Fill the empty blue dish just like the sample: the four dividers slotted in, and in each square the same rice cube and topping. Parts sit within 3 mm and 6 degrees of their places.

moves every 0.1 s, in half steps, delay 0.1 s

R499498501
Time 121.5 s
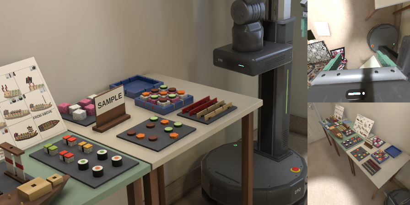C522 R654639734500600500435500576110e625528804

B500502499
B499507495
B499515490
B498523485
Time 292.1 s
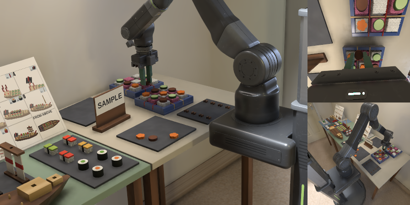C522 R486678749500600499567500574026e522556695

R521504618
R516508601
R514510577
R508506540
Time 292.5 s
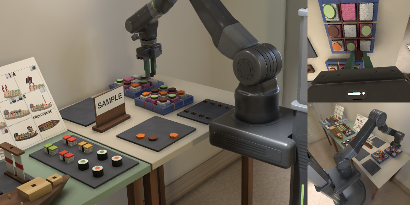C522 R490680773500600499567500574026e524566708

hold
hold
R500498497
hold
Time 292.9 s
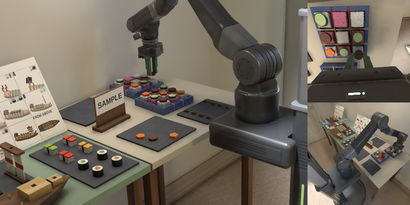C522 R491680776500600500567500574026e524567708

hold
R499498496
hold
hold
hold
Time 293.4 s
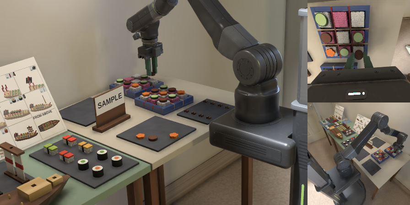C522 R491680776500600500567500574026e524567708

R499516498
R499530498
R500528500
R502516499500500500512
hold
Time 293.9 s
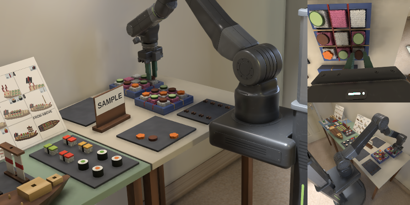C522 R490685776500600500567500574026e522570710

hold
hold
hold
hold
R500478497
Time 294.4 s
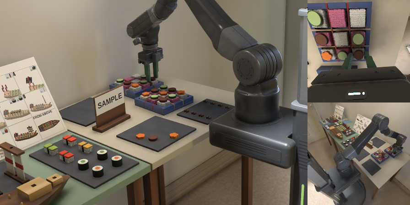C522 R490686776500600500567500574038e522571710

R501460492
R498462457501502502500
R493478420500506500500
R491486396500508500500
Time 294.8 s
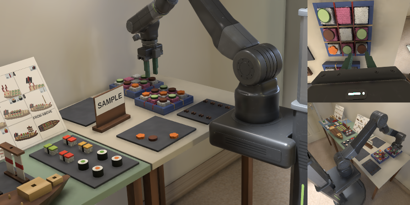C522 R490679767500600500568500573038e523562703

R492490384500508500500
R492494379500508500500
R491496380500508500500
R491498380498506501500
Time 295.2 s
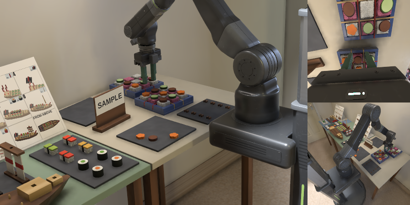C522 R488678741500600501573500568038e523551688

R491502380497506500500
R491504380499508498500
R491504380500508500500
R494504380498508501500
